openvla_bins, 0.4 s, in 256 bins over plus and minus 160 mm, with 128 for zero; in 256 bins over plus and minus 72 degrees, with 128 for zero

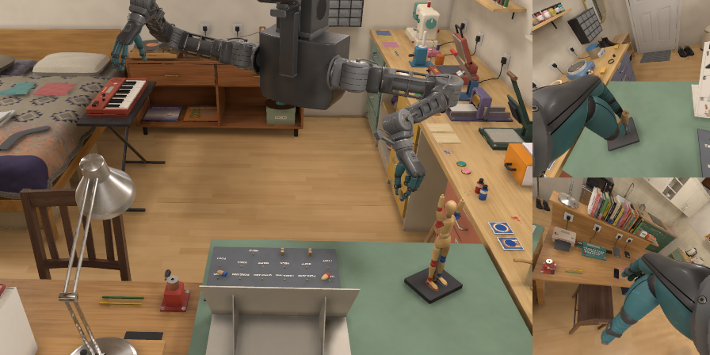R -481 -414 1787, 0 85 52, -52 45 -73, 96, tips 15 -12 123, 21 106 124, 4 106 125, -13 107 122. L 425 50 1548, -18 90 40, -57 -43 70, 3, tips 15 -32 124, 16 -58 126, 7 -44 67, -10 -41 60. Base. Camera 1186, 0 -85 -52

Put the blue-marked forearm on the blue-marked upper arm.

128 128 128 128 128 128 255 128 128 128 128 128 128 128 128 128 128 128 128 173 114 116 119 100 122 0 128 128 128 128 128 128 128 128 128 128 128 128 128 128 128
